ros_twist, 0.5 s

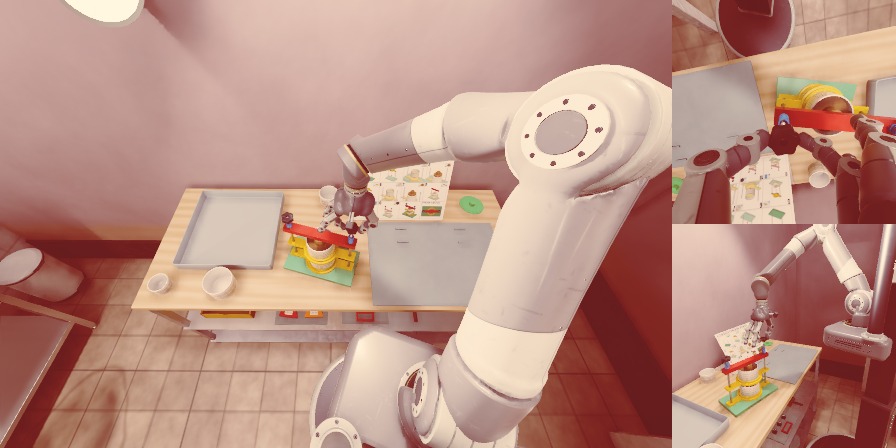R 450 283 313, 0 0 -100, -10 100 0, 34, tips 0 -30 175, 30 95 177, 0 27 178, -30 94 176. Base. Head 19 55. Camera 8 182 981, 54 19 -82, 33 -94 0

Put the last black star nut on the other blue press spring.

twist: {linear: {x: -0.001, y: 0.000, z: -0.007}, angular: {x: 0.00, y: 0.00, z: 0.01}}
gripper: {position: 0.020}
thumb: {thumb_x: 0.000, thumb_y: 0.000, thumb_z: 0.000}
index: {index_x: 0.000, index_y: 0.000, index_z: 0.000}
middle: {middle_x: 0.000, middle_y: 0.000, middle_z: 0.000}
ring: {ring_x: 0.000, ring_y: 0.000, ring_z: 0.000}
cmd_vel: {linear: {x: 0.000, y: 0.000}, angular: {z: 0.000}}
head: {pan: 0.00, tilt: 0.00}
